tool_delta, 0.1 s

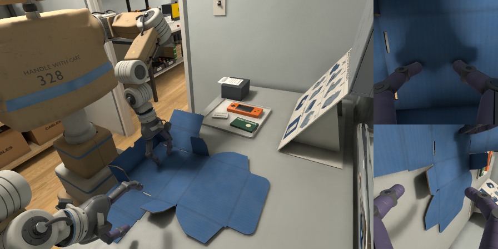R -170 440 330, 38 64 67, 38 -77 52, 86, tips 0 -53 146, 0 50 147. L -125 507 587, 21 97 -14, -52 -1 -85, 43, tips 0 32 146, 0 -27 145. Base. Camera 525, -5 54 84, 100 8 0

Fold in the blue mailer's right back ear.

R491509515501500470483t500507501i500481499 L495498506501499501503t500500500i500497501 B500500500
